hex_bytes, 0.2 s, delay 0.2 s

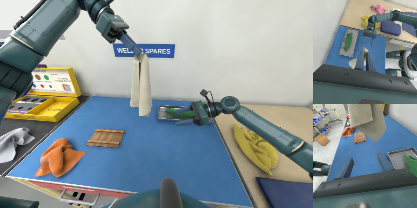R 103 345 350, -90 42 10, 11 0 99, 69. L -66 73 405, 70 71 -7, -11 1 -99, 8. Base. Head 6 37. Camera 1298, 0 60 80, 100 0 0

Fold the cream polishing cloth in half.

84E7C48288A28777E2658812876809769803896F17800800800800800
